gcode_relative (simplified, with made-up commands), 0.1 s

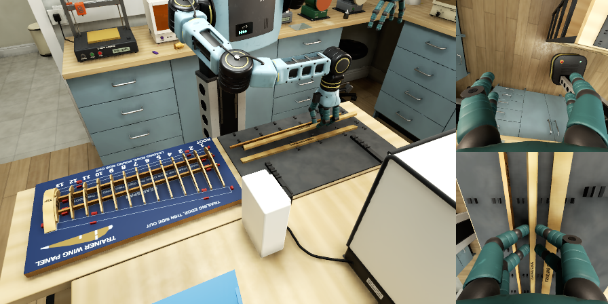R 436 66 898, -1 0 -100, 98 -19 0, 5, tips 18 -10 131, 19 12 131, -19 11 131, -19 -10 131. L 303 506 1110, 0 0 -100, 0 -100 0, 112, tips 19 66 131, 19 -66 131, -19 -66 131, -19 66 131. Base. Camera 946 -637 1482, -64 40 -66, 55 83 -3

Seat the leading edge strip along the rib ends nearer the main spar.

T1 G91 G1 X1.4 Y-7.6 Z9.2 A-0.1 B0.2 C-2.9 S0.0
